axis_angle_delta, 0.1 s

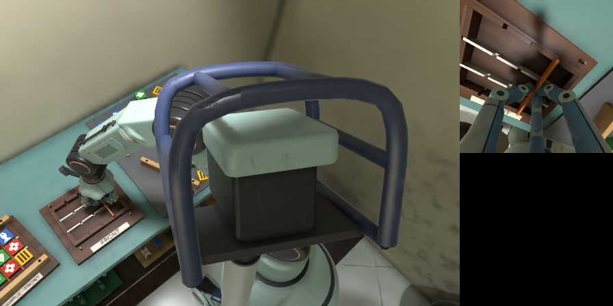R 403 266 45, 0 1 -100, 6 -100 -1, 4, tips 0 -13 146, 6 5 146, -8 5 145. Base. Camera -106 386 1132, 32 -41 -85, -64 -76 12

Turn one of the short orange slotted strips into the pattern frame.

position: 0.0 0.0 0.3; gripper: 1.8; thumb: 0.0 -0.8 0.0; index: 1.0 0.5 0.0; middle: -0.7 0.4 0.1
base: 0.0 0.0 0.0
